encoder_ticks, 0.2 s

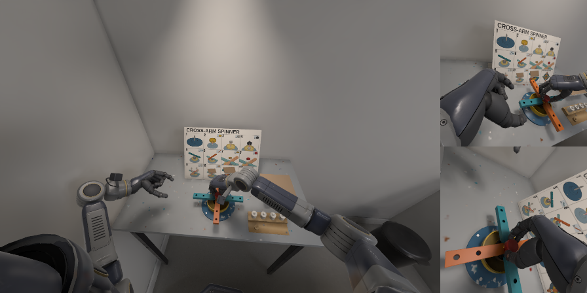R joints 16 52 -79 81 50 -55 2, 481 84 91, 0 1 -100, 52 86 0, 23, tips 16 30 124, 24 66 125, 6 69 125, -10 41 57, -22 41 51. L joints 78 16 -36 100 71 -93 1, 425 283 193, 8 -80 -59, -100 -10 0, 41, tips 15 -8 125, 15 -85 126, 6 -43 74, -10 -41 66, -21 -39 60. Torso joints 659. Base. Camera 116 15 709, 75 12 -65, 16 -99 0
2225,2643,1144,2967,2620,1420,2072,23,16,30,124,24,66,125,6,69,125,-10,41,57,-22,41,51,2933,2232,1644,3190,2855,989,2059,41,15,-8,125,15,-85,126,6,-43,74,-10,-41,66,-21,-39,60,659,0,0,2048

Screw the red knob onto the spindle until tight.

2203,2612,1149,3009,2424,1356,2350,8,18,57,114,22,52,121,6,57,120,-11,42,56,-22,41,51,2933,2232,1644,3191,2854,989,2058,41,15,-9,125,15,-85,126,6,-43,74,-10,-40,66,-21,-39,60,659,0,0,2048
